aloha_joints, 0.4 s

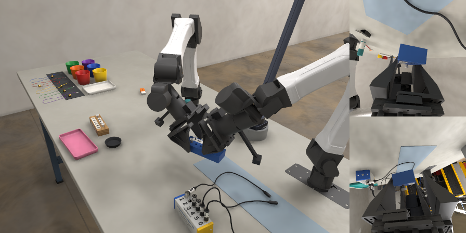R joints 37 18 95 55 46 -66, 309 -2 89, -30 64 -71, -94 -34 9, 70. L joints 35 -14 133 17 63 -24, 296 57 96, 24 -73 -64, 94 33 -2, 43. Camera 800 547 601, -53 -69 -49, -80 61 0
[0.614, -0.237, 2.324, 0.290, 1.094, -0.414, 0.58, 0.645, 0.316, 1.666, 0.961, 0.807, -1.156, 0.94]

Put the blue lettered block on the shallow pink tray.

[0.614, -0.237, 2.324, 0.290, 1.094, -0.414, 0.45, 0.650, 0.306, 1.687, 0.910, 0.817, -1.118, 0.76]
